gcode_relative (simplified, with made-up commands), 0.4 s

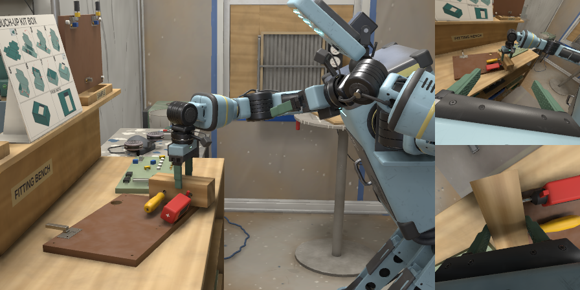R 625 -17 84, -1 0 -100, 29 96 0, 70. L 330 331 372, 61 -69 -39, -75 -66 -1, 110. Base. Camera 451 1593 600, 4 -97 -24, -100 -4 0

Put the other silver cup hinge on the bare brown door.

T1 G91 G1 X-0.1 Y-2.0 Z11.9 A3.7 B-1.2 C-0.1 S59.9
